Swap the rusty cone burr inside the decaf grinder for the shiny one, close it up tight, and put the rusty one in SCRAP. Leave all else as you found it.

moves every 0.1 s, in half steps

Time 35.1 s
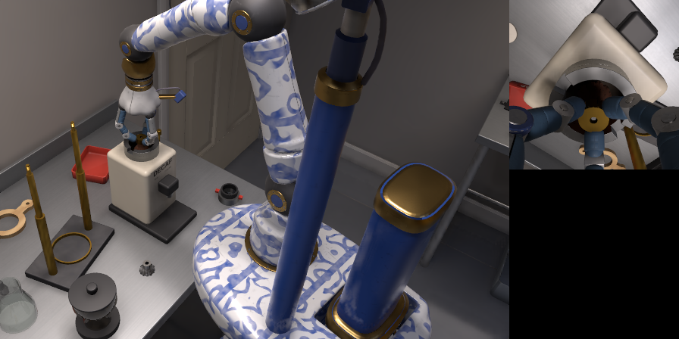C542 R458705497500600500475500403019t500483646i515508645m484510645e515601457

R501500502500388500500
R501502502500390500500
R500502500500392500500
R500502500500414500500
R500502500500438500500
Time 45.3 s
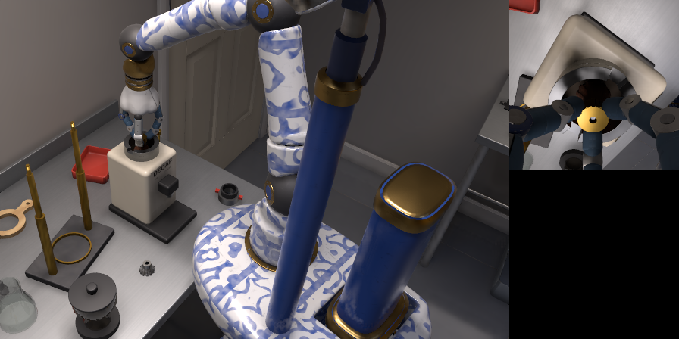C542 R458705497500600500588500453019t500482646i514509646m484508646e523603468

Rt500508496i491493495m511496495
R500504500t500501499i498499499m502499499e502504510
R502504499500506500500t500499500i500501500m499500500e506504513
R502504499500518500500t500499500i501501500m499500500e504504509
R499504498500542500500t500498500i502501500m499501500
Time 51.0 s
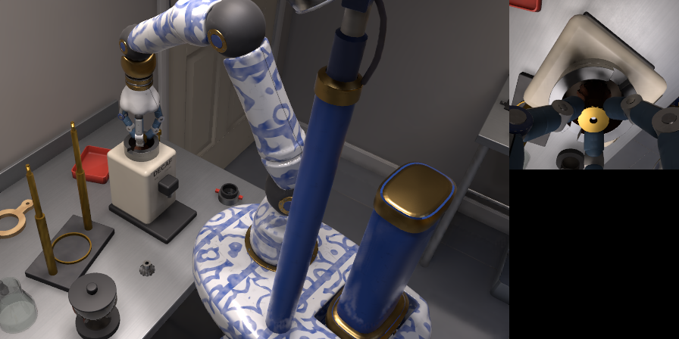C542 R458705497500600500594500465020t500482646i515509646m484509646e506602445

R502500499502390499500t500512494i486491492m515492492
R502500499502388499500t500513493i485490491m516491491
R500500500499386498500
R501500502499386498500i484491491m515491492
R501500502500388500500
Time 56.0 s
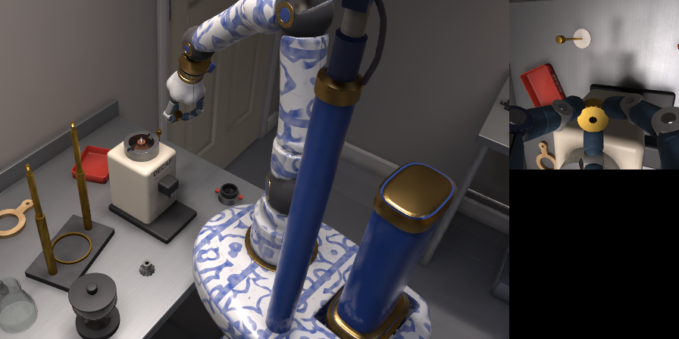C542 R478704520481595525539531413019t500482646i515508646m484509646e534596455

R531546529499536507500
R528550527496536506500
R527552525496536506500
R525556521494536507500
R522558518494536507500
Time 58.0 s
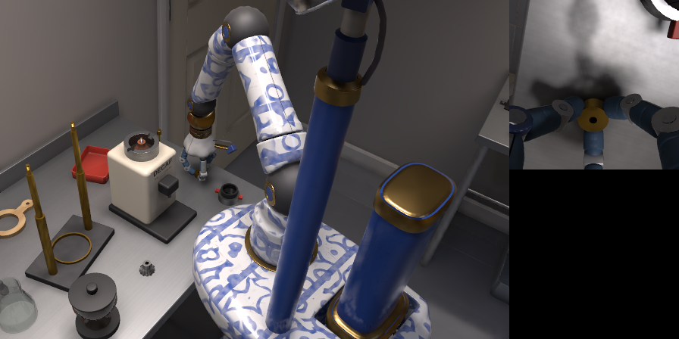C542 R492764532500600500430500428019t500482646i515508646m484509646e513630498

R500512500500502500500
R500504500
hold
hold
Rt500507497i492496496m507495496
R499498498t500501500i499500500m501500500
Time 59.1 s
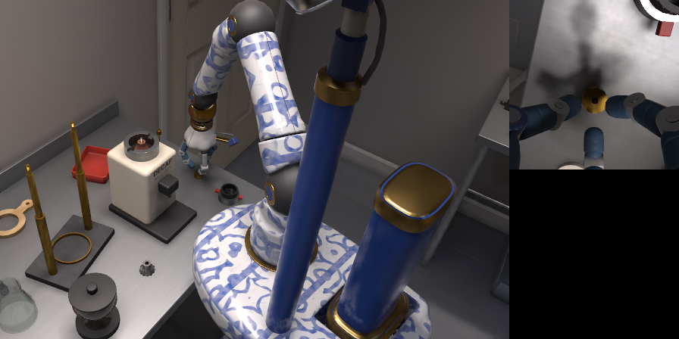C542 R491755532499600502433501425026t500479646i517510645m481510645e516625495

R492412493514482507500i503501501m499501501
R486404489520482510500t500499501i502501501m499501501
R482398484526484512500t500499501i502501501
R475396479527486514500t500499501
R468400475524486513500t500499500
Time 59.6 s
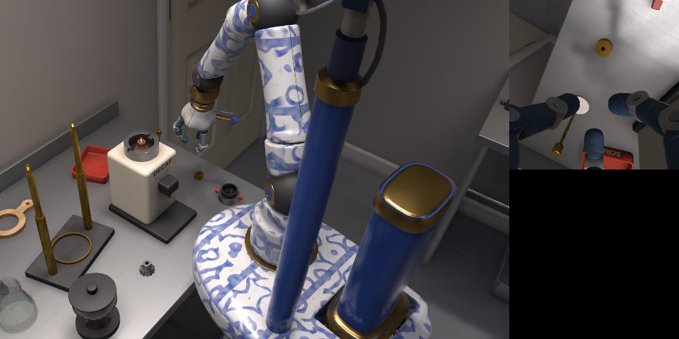C542 R487732529488597520444510418029t500477647i520511646m480511646e524606476

R462404471518484509500
R458408467509480505500
R451412461503478501500
R449416458499476498500
R445420449492478493500
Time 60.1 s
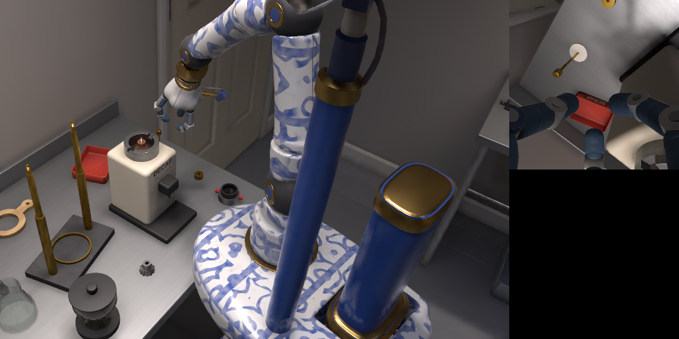C542 R475705518481595525461516409030t500476646i520511646m480511646e530597456

R443426445486480489500
R441438440481482487500
R443450434476482482500
R450472435477484480500
R456492443480484481500
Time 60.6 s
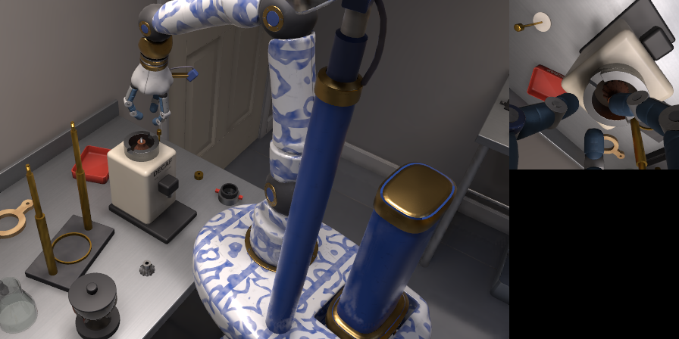C542 R462693503491599509476507403030t500476646i520511646m480511646e528597453

R470514459483480483500
R483528477490480487500
R493522490494486492500
R498508496
hold
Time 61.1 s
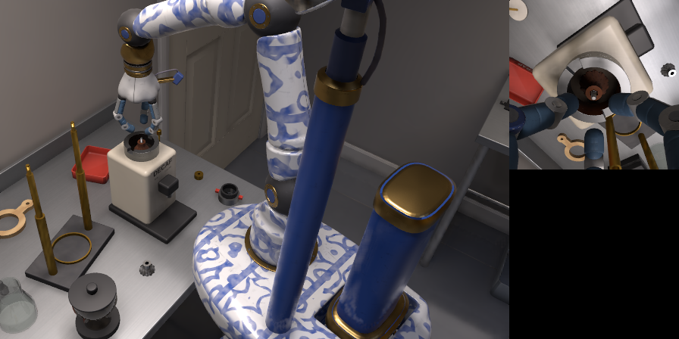C542 R458697497500600500489500401030t500476646i520511646m480511646e522600460

hold
R498510501t500503500i498499500m502499500
R497522499t500502499i497498499m503499499
R497530499t500507497i491495496m508495496
R500534500t500501500i499499500m501499500
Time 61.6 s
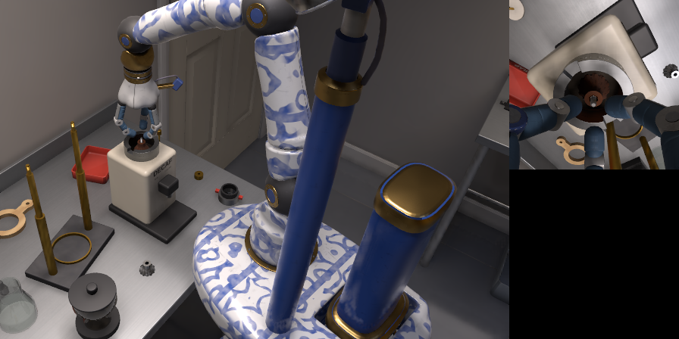C542 R458701497500600500489500401020t500481645i515509645m485509644e521601461

R500534500t500505499i494497498m505497498
R500530500t500498502i503502502m497502502
R500524500t500501500i498499500m502499500
R500518500t500497501i504502502m497502502
R500510500501500502500
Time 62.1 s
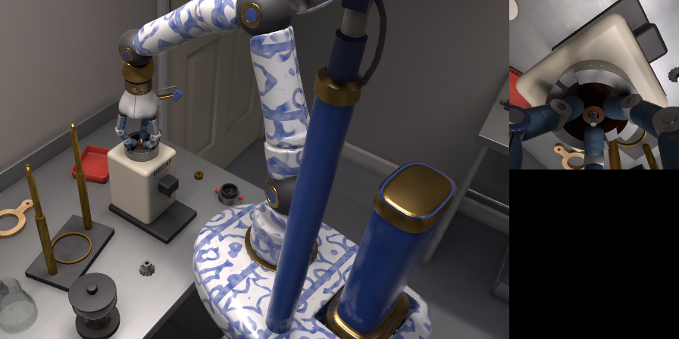C542 R458708497500600500489500401021t500481646i516509646m485509646e519602464

hold
Rm497501501
Rm497501501
Rt500502501i499500501m500500501
R503502501t500504501i497498501m502498501
R503504501t500505500m503498500
R501504502t500506500i496497500m504498500
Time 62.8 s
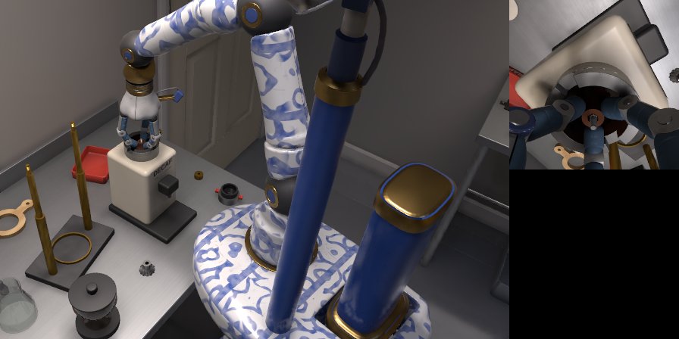C542 R458708497500600500489500401017t500483647i513508647m485509647e519602464

R500504500t500502499i499499499m501499499
R500504500t500506497i493496496m507496496
Rt500510494i487493492m513492492
Rt500513493i484491490m517490490
hold
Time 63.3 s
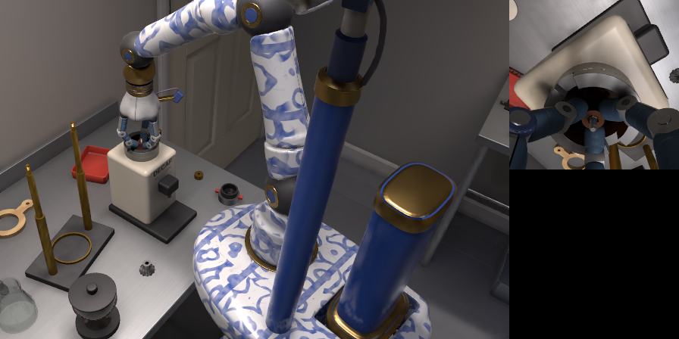C542 R458709497500600500489500401013t500485646i512506645m487508646e519602464

Rt500509496i487493493m513492493
Rt500507497i489495495m510493495
R500490500i489496495m509493495
R500478500t500509496i487495494m511492494
R500462500t500508497i488496495m510492495
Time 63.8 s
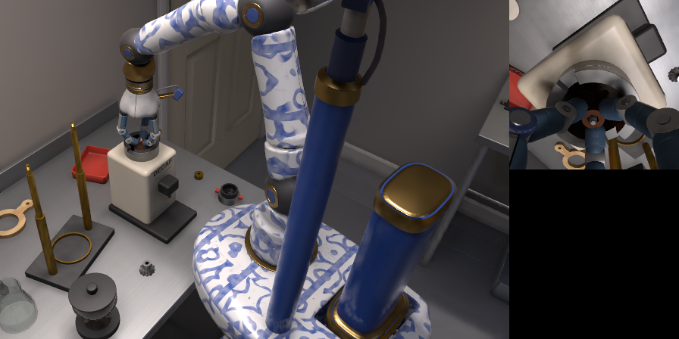C542 R458706497500600500489500401013t500485646i512506646m487508646e519602463

R499448503
R490438511505500506500i489496494
R475436523511498515500i489496494m510492494
R453456542516496521500t500509495i487495493m512491492
R434484557521496526500t500510494i486494492m513490491
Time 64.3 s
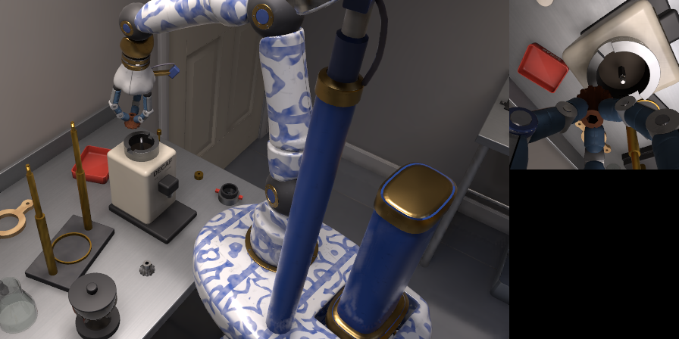C542 R451693503488599509490508401012t500485646i511506646m487508646e523599459

R425514566521496526500t500512494i485494491m515490490
R427534565519496522500
R432552563517494517500
R435564559512494512500m514490491
R443578553508494507500
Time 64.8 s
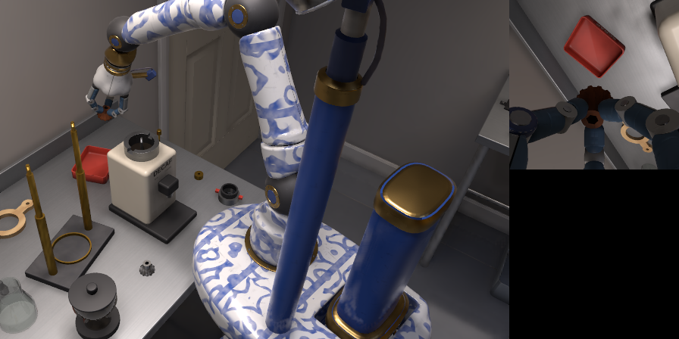C542 R432704520473594521492519402012t500486646i511506645m487508646e514607470

R451586547504494500500
R461596538498494492500
R469600532493494486500
R475604527489494481500
R481600520485496478500
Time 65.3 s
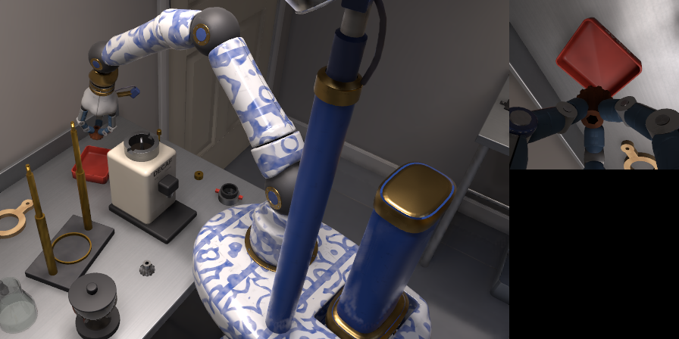C542 R423729529483598514499514401012t500486646i511506645m487508646e498626485

R488592512483496477500
R492580506483496477500
R495564504486496480500
R496546502490494487500
R500524500495496494500
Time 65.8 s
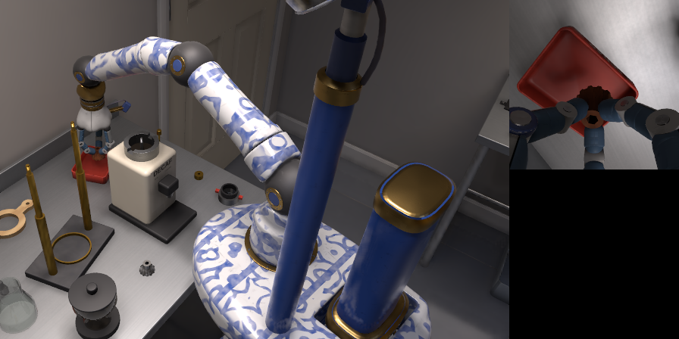C542 R422747530499600500505500400012t500486646i511506645m487508646e487649493

hold
R500498500
hold
R498500501
R494504505
R487508510
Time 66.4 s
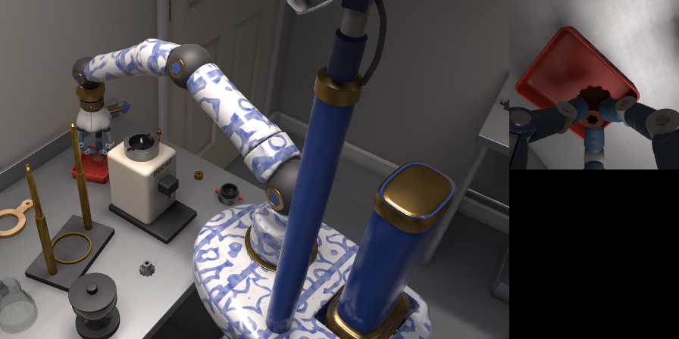C542 R422747531500600500505500400012t500486646i511506645m487508646e486652493

R484520514
R486530513
R491538509
R495540504
R500536500
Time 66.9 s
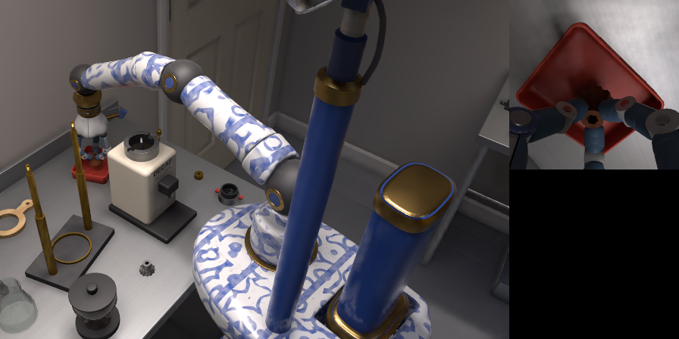C542 R419755533500600500505500400012t500486646i511506645m487508646e483662493

R500530500i485495492m514489490
R500522500
R500516500
hold
hold
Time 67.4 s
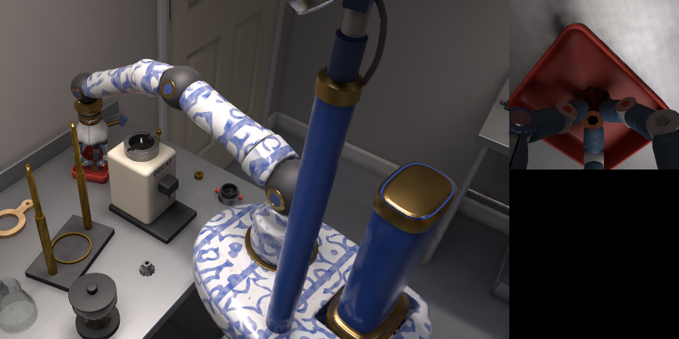C542 R419760533499600500505500400012t500486646i510507645m487507645e482665493

Rt500508496i489495494m511492493
R500500500t500503499i496498498m504497498
R500490500t500499500i501500500m499500500
R500474500t500499500i501501500m499500500
R502454499504500503500t500498500i501501500m499501500
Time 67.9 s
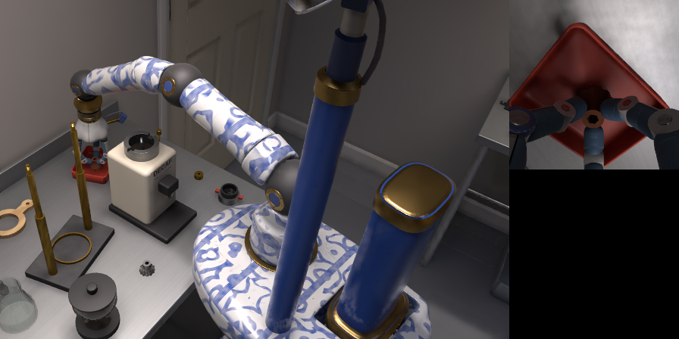C542 R419757533499600500505500400016t500484646i512508646m485508646e482663493

R504438498509500509500t500498500i501501500m498501500
R505422496516500519500t500496500i505502500m497502500
R506408490519500526500t500496500i505502500
R509396481519498526500i505502500
R511392473518498525500i503501501m499501501
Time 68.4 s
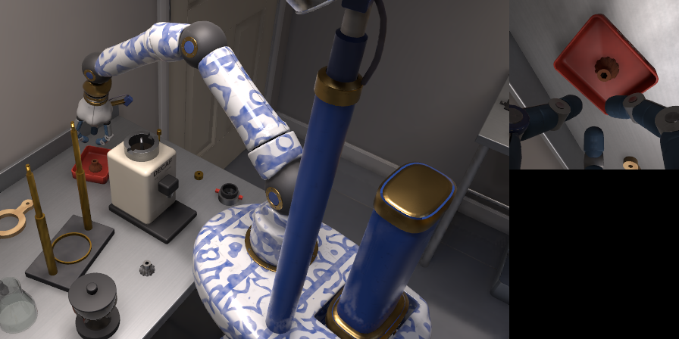C542 R419734531480597516504517402024t500480646i517510646m482510646e492636489

R514394465514500520500i502501501e551394443
R519398456509500515500
R524404447t500499500
R528410438499498503500
R534420431496498500500
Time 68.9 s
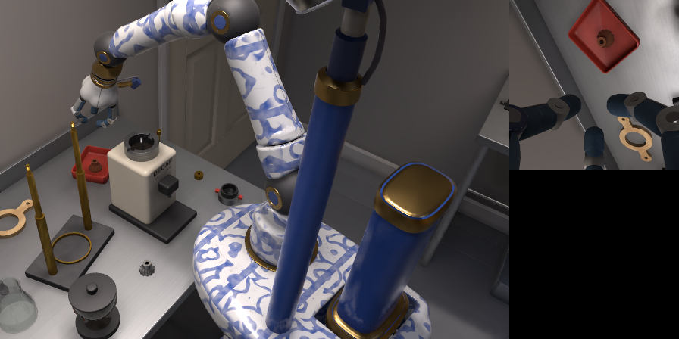C542 R425709518470593522503524403026t500479646i518511647m482511647e506612474

R539430424493500499500
R546444419
R552454414495498498500
R557468409493498499500
R559480410493498499500
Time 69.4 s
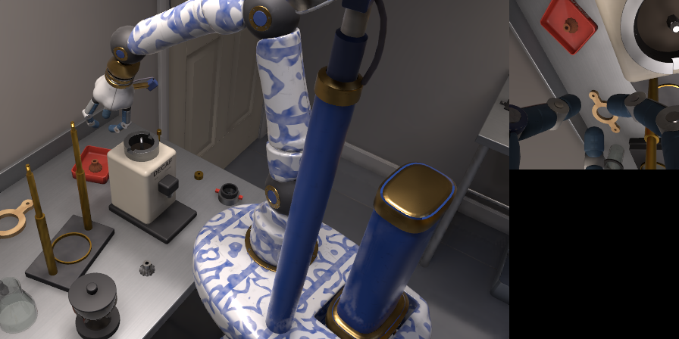C542 R439696495470594518503520402026t500478646i518511647m482511647e521599457

R560494408492498497500
R560508408492498497500
R560522408492498497500
R559532408491498495500
R551544412490498494500
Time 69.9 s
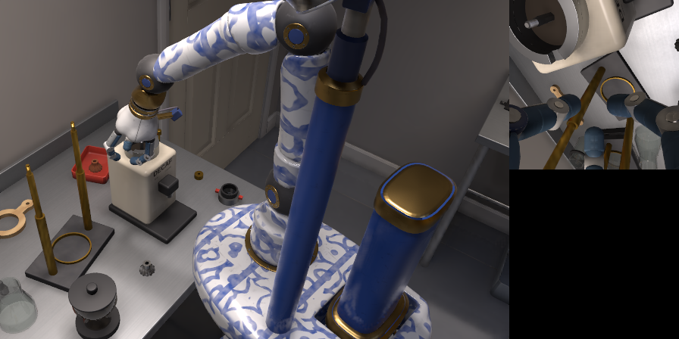C542 R455701472472595513504515401026t500478646i518511647m482511647e533594438

R547556416489498490500
R539568422485498483500
R531578430484498476500
R524588438488498475500
R520594444491498476500
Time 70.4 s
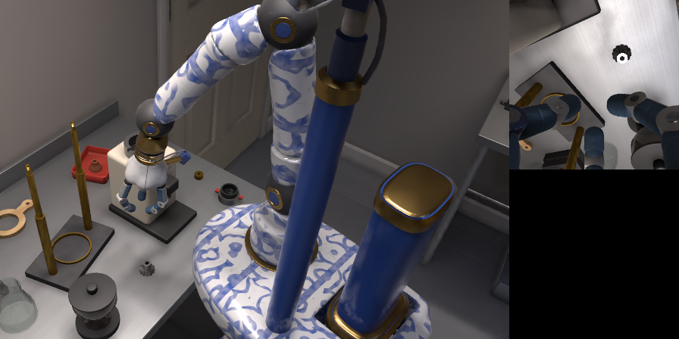C542 R464721453488599503508504400026t500478646i518511647m482511647e526595444

R516600455492500479500
R511600466495500485500
R507594477498500490500
R504580485499500494500
R503564492500500496500
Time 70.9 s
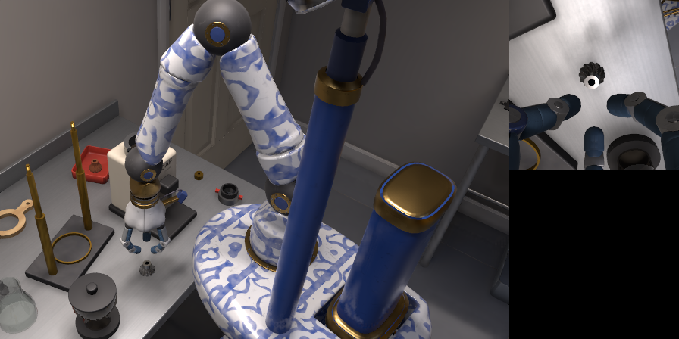C542 R467744446500600500508500400026t500478646i518511647m482511647e501606454

R501548497501498497500
R500526500
hold
hold
hold
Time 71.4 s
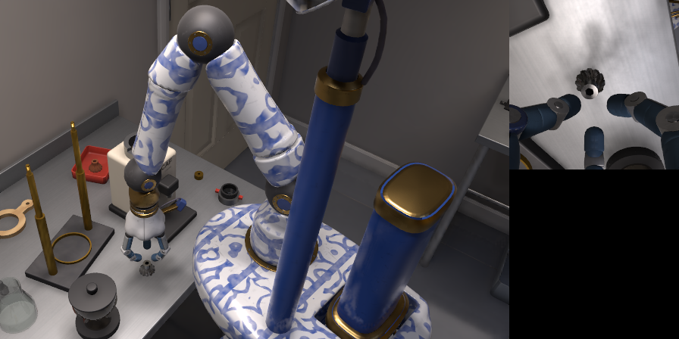C542 R467749445500600500509500400026t500478646i518511647m482511647e494610453

hold
R500508504
R499520507
R496532506
R498536505
R501536502501500502500
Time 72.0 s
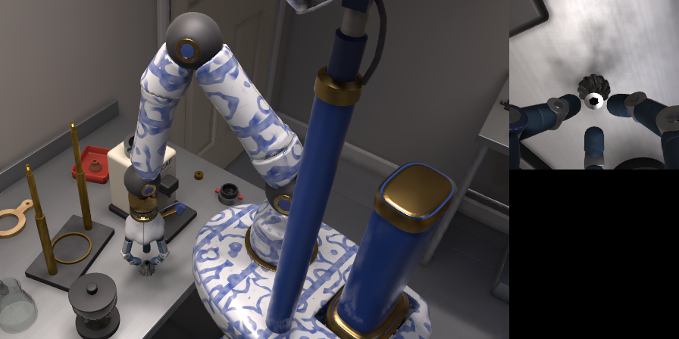C542 R466755447500600500508500400026t500478646i518511647m482511647e489614453

R500532500
R500526500
R500518500
R500510500
hold
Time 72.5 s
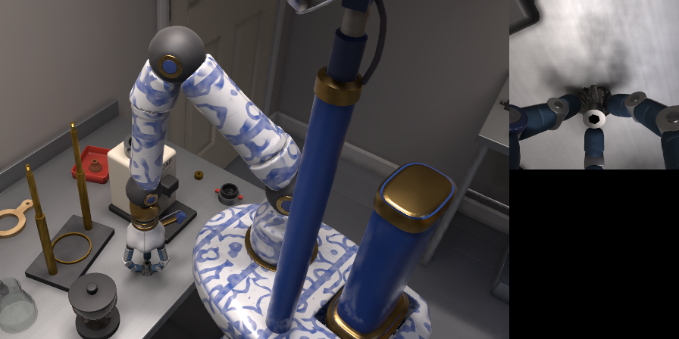C542 R467761447500600500508500400026t500478646i518511647m482511647e483619449

hold
R501498502
Rt500502500i498498500m503498500
Rt500504500i496497500m505497500
Ri496497500
Rt500504501i495498500m505497500
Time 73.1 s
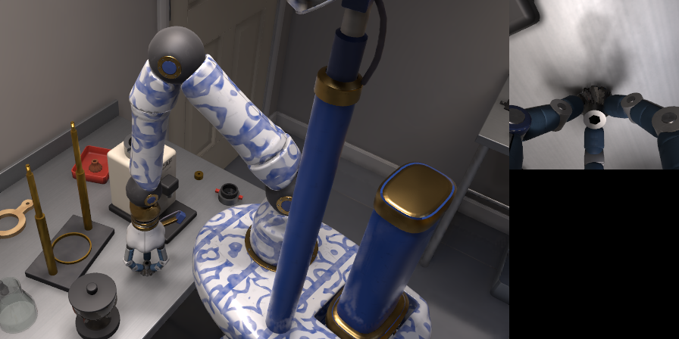C542 R467761447500600500508500400021t500481646i516509647m485509647e483619449

Rt500504501i495498500m505497500
Rt500505500i495497499m501500499
Rt500503499i496498498m504498498
Rt500507496i490494494m510494494
Rt500509495i488493493m514491492
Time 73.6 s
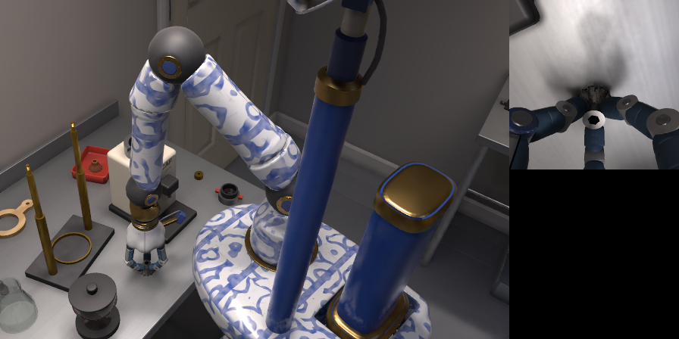C542 R467761447500600500508500400014t500485647i513507647m487508647e483619449

hold
R500498500t500508496i488495494
R500490500m511493494
R500478500
R500460500500504500500
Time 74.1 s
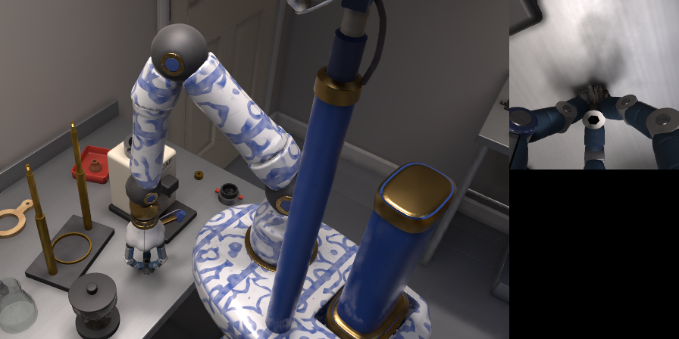C542 R466759447500600500508500400012t500485646i513506646m488507646e484617450

R500446500500506500500
R497428504500508500500i487495493m512492493
R492414506499508503500t500510495i486494492m513491492
R486402513501508511500t500511494i484493491m515490491
R483396519501508517500t500512494i483493491m516489490
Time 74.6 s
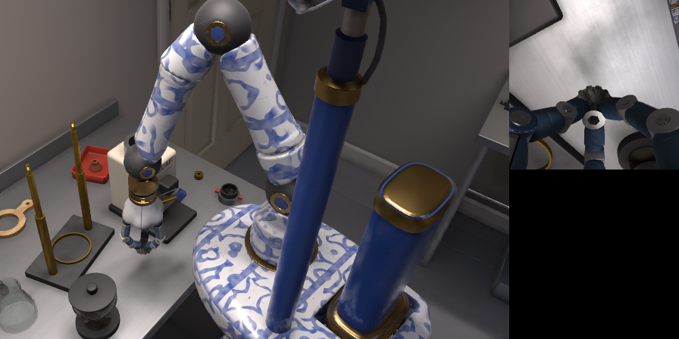C542 R465742448498600501503501400012t500485646i512506646m488507646e504605454

R478394528504508522500
R475396536505508524500t500511494
R472400544506506526500
R471402551507506525500
R476410562508508516500
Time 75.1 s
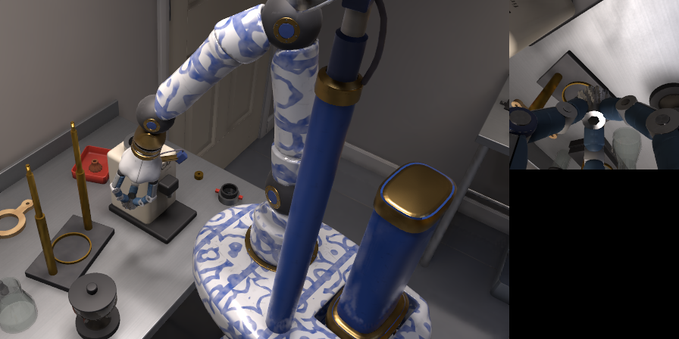C542 R458713458475597507495506400012t500486646i512507646m488507646e529595441

R479416572505510506500
R484424583503510496500
R493436589499508487500
R504448598495508480500
R510464597493508475500
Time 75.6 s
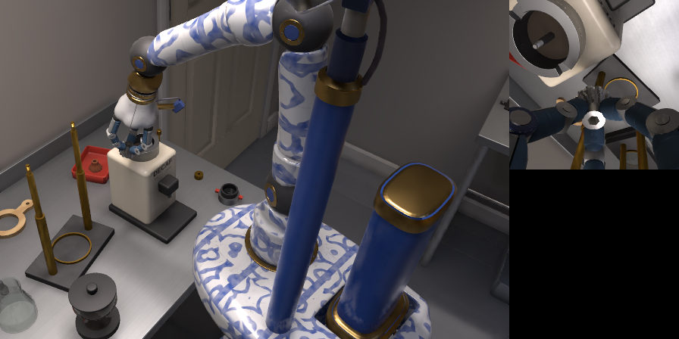C542 R455694480481598509487507401012t500486646i512507646m488507646e531595443

R513486589491508476500
R514504577490508478500
R510522550490508483500
R506528528491508486500
R502520510
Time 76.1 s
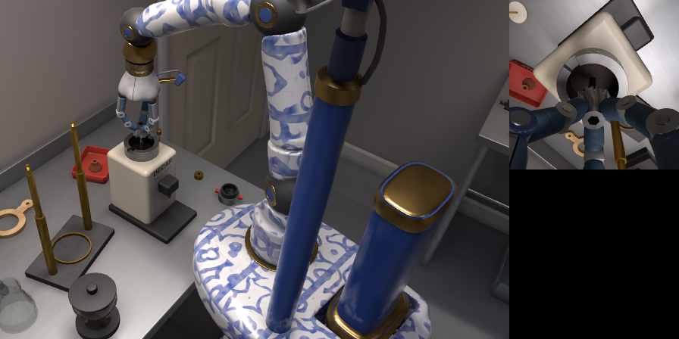C542 R458696496499600500481500402012t500486646i512507646m488507646e524600460

hold
hold
hold
R498500501500502500500
R499502498500510500500
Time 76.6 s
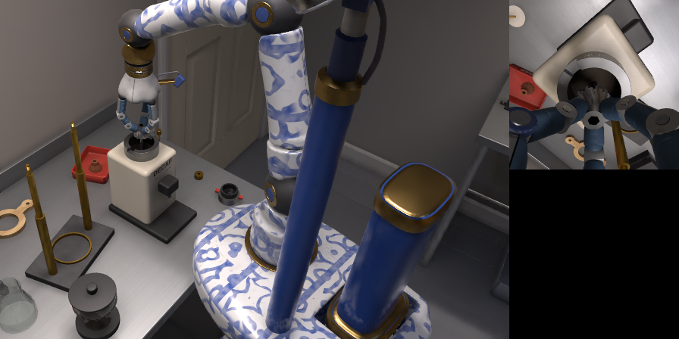C542 R458697497500600500480500402012t500486646i512507646m488507646e523600461

R499504498500520500500
R499506498500526500500
R499508498500524500500
R500508500500516500500
R500510500i483494491m516489490
